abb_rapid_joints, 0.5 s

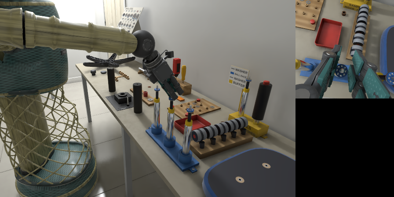R joints 121 68 52 104 95 44 7, 812 -412 260, 51 26 -82, 45 -89 -1, 24. Torso joints 600. Base. Camera 755 -1142 561, -6 91 -42, 100 6 0
MoveAbsJ [121.3,67.6,52.1,104.3,95.2,44.1,7.4], vmax, fine, tool0;
g_MoveTo 23.8;
Set_torso [600.0];
Set_base [0.0,0.0,0.0];

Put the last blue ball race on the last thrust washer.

MoveAbsJ [121.3,67.6,52.1,104.3,95.2,44.0,7.5], vmax, fine, tool0;
g_MoveTo 38.9;
